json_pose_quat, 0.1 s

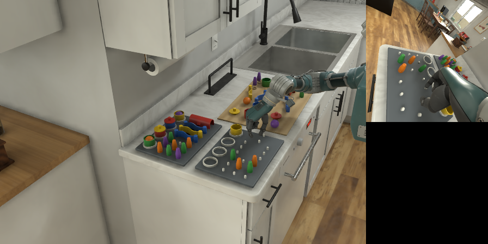R 453 94 93, 1 1 -100, 64 77 1, 12, tips 14 27 124, 15 67 125, 7 42 72, -10 40 63, -22 40 58. Base. Camera -31 1332 955, 48 -71 -52, -84 -53 -5
{"arm": {"position": [0.453, 0.094, 0.093], "rotation": [0.005, 0.341, 0.940, 0.006], "gripper": 0.012, "thumb": [0.014, 0.027, 0.124], "index": [0.015, 0.067, 0.125], "middle": [0.007, 0.042, 0.072], "ring": [-0.010, 0.040, 0.063], "little": [-0.022, 0.040, 0.058]}, "base": [0.000, 0.000, 0.000]}

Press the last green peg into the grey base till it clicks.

{"arm": {"position": [0.451, 0.038, 0.092], "rotation": [0.003, 0.341, 0.940, 0.003], "thumb": [0.015, 0.027, 0.124], "index": [0.015, 0.066, 0.125], "middle": [0.007, 0.042, 0.073], "ring": [-0.010, 0.040, 0.065], "little": [-0.022, 0.040, 0.059]}}
